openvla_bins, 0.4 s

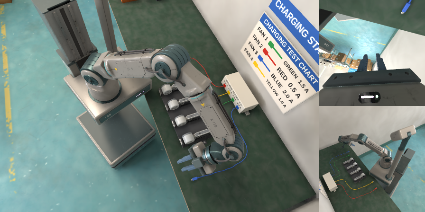R 94 239 801, -69 43 58, 48 87 -8, 24. Base. Camera 991, 6 -43 -90

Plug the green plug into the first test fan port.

172 135 183 86 150 160 57 128 128 128
